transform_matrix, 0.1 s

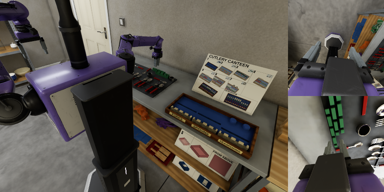R 247 -775 944, -1 1 -100, -2 100 1, 24. L 523 38 1182, 0 0 -100, 0 -100 0, 94. Base. Camera -465 210 1486, 52 -60 -60, -74 -67 3
right matrix: -1.000 -0.018 -0.012 0.247 -0.018 1.000 0.006 -0.775 0.012 0.007 -1.000 0.944; gripper: 0.024
left matrix: 1.000 0.000 0.001 0.523 0.000 -1.000 -0.001 0.038 0.001 0.001 -1.000 1.182; gripper: 0.094
base: 0.000 0.000 0.000

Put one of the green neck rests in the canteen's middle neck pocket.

right matrix: -1.000 -0.018 -0.006 0.254 -0.018 1.000 -0.001 -0.783 0.006 -0.001 -1.000 0.921
left matrix: 1.000 0.000 0.000 0.523 0.000 -1.000 0.000 0.039 0.000 0.000 -1.000 1.182
